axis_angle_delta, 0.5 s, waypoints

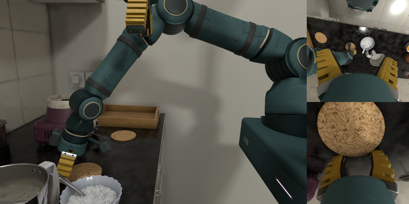R 679 -35 15, 33 9 -94, -27 96 0, 55. L 465 1 370, 0 0 -100, 0 100 0, 87. Camera 396 463 343, 8 -97 -24, -100 -9 2

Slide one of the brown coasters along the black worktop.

right position: -7.3 -6.2 0.0; rotation: -0.26 0.97 0.03 0.2; gripper: 5.4
left position: 0.0 0.0 0.0; gripper: 8.7
